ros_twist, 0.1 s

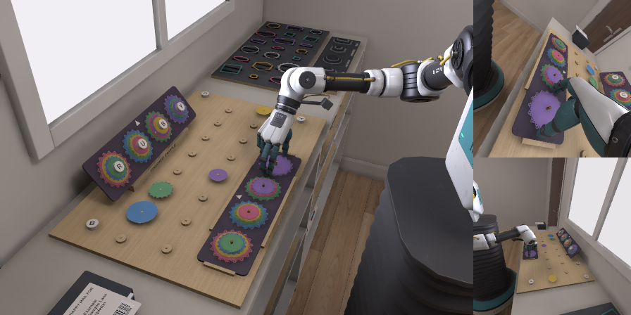R 372 -351 36, 1 1 -100, 42 91 1, 90, tips 15 -6 125, 23 99 125, 6 99 125, -10 40 66, -21 39 60. Base. Camera 378 585 756, 9 -79 -61, -99 -13 2

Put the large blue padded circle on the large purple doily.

twist: {linear: {x: 0.033, y: 0.025, z: 0.086}, angular: {x: 0.00, y: 0.00, z: -0.04}}
gripper: {position: 0.089}
thumb: {thumb_x: 0.000, thumb_y: 0.000, thumb_z: 0.000}
index: {index_x: 0.000, index_y: 0.000, index_z: 0.000}
middle: {middle_x: 0.000, middle_y: 0.000, middle_z: 0.000}
ring: {ring_x: 0.000, ring_y: 0.000, ring_z: 0.000}
little: {little_x: 0.000, little_y: 0.000, little_z: 0.000}
cmd_vel: {linear: {x: 0.000, y: 0.000}, angular: {z: 0.00}}
